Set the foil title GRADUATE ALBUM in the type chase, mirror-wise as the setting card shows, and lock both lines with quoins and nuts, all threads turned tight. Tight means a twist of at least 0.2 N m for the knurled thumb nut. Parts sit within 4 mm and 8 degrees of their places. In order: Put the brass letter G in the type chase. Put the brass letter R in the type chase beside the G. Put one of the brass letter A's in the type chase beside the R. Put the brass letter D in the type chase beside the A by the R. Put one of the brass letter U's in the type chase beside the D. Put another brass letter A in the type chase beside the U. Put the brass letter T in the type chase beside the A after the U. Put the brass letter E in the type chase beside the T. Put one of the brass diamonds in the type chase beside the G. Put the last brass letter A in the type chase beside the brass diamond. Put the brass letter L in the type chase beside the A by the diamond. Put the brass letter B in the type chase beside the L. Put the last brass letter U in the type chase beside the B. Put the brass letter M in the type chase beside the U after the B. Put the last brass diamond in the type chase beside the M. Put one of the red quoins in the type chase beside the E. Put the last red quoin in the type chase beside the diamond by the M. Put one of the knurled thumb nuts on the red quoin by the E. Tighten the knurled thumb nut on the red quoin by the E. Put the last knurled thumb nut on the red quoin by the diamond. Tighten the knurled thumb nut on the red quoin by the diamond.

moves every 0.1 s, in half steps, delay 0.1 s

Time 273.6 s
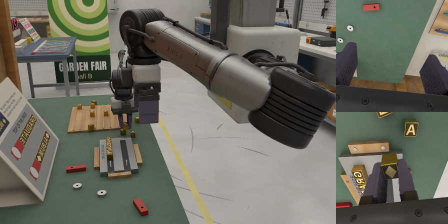C520 R457624545501600500596499529019e462560628 L487566423500600500520500402094e546544372

R496518456498512501500
R497512483498506501500
hold
hold
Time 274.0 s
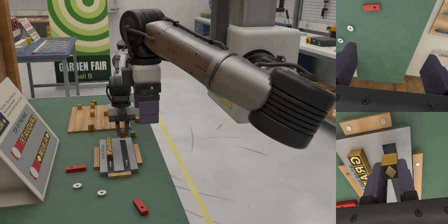C520 R456627536500600500598500521019e456564616 L487566423500600500520500402094e546544372

hold
hold
R501500502
hold
R499500503
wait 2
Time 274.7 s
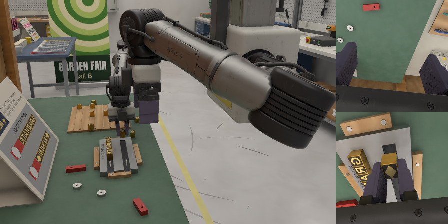C520 R456627537500600500598500521019e457564616 L487566423500600500520500402094e546544372

hold
R500506500
R500514500500502500500e499500494
R502522499
R499522498
